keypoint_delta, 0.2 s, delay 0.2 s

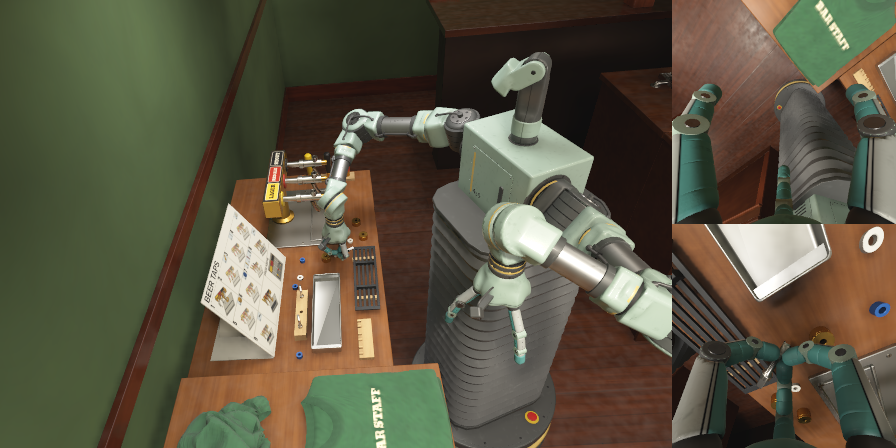R -86 1149 1187, 0 100 1, -51 -1 86, 4, tips 0 -14 132, 5 4 131, -9 6 131. L 239 753 570, 0 100 0, -98 0 21, 142, tips 0 82 147, 71 -41 147, -71 -41 147. Base. Camera 1204, -5 65 76, 100 8 0

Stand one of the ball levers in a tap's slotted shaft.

R510488513492500502510500500t500503499i498497498m501499499 L500500500500500500500500500 B500500500
